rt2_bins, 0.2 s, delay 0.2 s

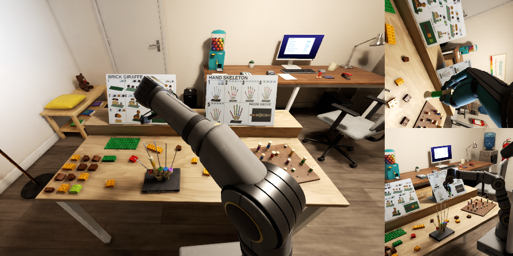R 477 140 1091, -1 -48 -88, 100 -9 4, 7, tips 12 29 104, 21 48 106, 6 48 105. Base. Camera 25 153 1415, 78 -6 -62, -7 -100 0

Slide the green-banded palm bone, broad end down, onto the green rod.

0 120 158 130 129 128 131 255 128 128 128 128 128 128 128 128 128 128 128 128
